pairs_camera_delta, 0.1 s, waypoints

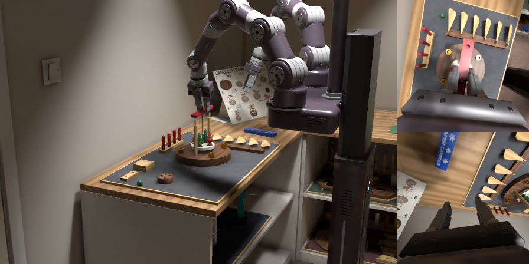R 227 -204 2467, -34 90 26, 0 28 -96, 56. L 21 -97 2145, 12 81 57, 92 13 -38, 23. Base. Camera 728, 0 -96 -28

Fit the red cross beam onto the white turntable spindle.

R: position x=+0 y=+0 z=+0 rotation rx=+0.1 ry=-0.3 rz=-0.6 | L: position x=+1 y=+5 z=+1 grip=-23
